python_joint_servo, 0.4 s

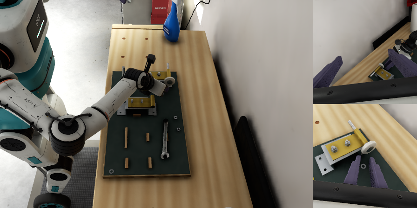R joints 78 40 -89 97 -109 41 13, 588 -45 936, 45 53 -72, 76 -65 0, 24. L joints 56 48 -10 134 -110 83 17, 476 154 1256, 76 -55 -34, -62 -77 -15, 128. Torso joints 380. Base. Camera 467 -830 1747, 8 65 -76, 100 -6 5
right.servo_j([1.366, 0.692, -1.555, 1.697, -1.901, 0.716, 0.220])
right.gripper.move(0.024)
left.servo_j([0.974, 0.831, -0.182, 2.343, -1.912, 1.442, 0.299])
left.gripper.move(0.128)
torso.move(0.380)
base.move(0.000, 0.000, 0.000)

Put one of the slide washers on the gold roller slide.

right.servo_j([1.358, 0.688, -1.558, 1.686, -1.893, 0.711, 0.203])
